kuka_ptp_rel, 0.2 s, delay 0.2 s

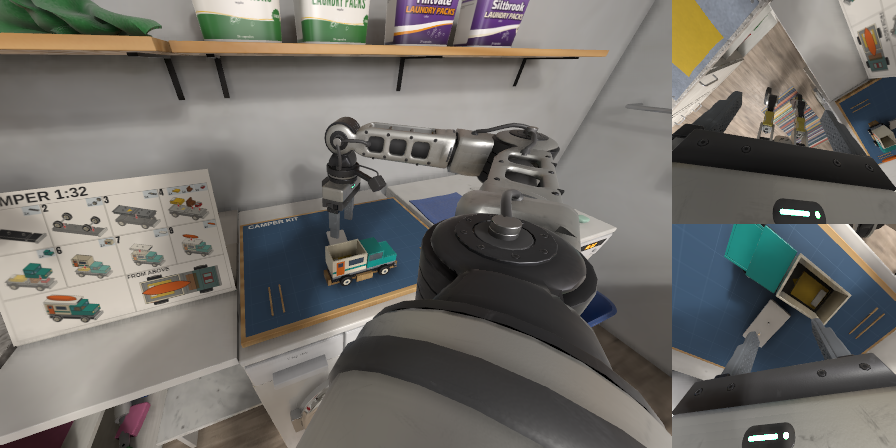R joints 82 98 -80 112 -88 92 7, 313 -464 143, 0 0 -100, -13 99 0, 74. L joints 133 21 -113 79 -51 94 -129, 457 102 344, 0 0 -100, 0 -100 0, 110. Torso joints 430. Base. Head -58 36. Camera 86 -74 469, 43 -69 -59, -85 -53 0

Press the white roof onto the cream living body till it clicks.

R: PTP_REL {A1 -2.71, A2 -2.84, A3 -1.29, A4 -6.01, A5 -1.05, A6 -3.90, A7 14.51}
